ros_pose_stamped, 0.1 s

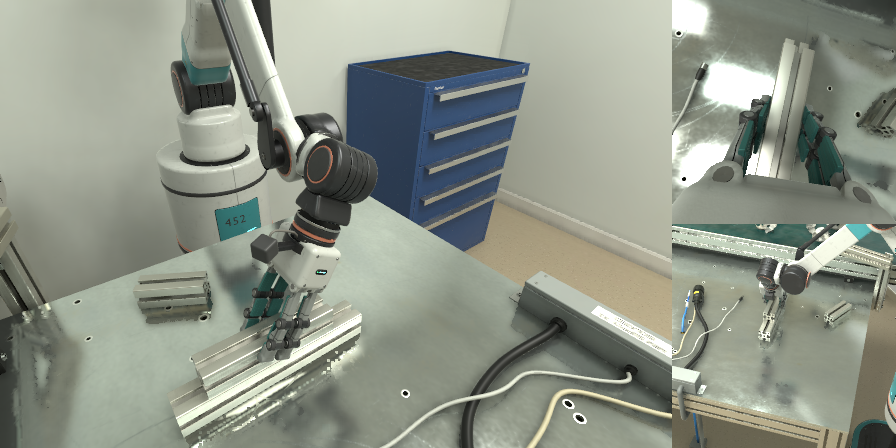R 658 -169 82, 0 -50 -87, -100 0 0, 45. Camera 1011 -310 505, -68 50 -54, 59 81 0
pose: {position: {x: 0.6579, y: -0.1691, z: 0.0822}, orientation: {x: 0.682, y: -0.684, z: 0.183, w: 0.183}}
gripper: {position: 0.0446}

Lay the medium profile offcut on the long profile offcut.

pose: {position: {x: 0.6577, y: -0.1691, z: 0.0809}, orientation: {x: 0.682, y: -0.683, z: 0.183, w: 0.183}}
gripper: {position: 0.0847}
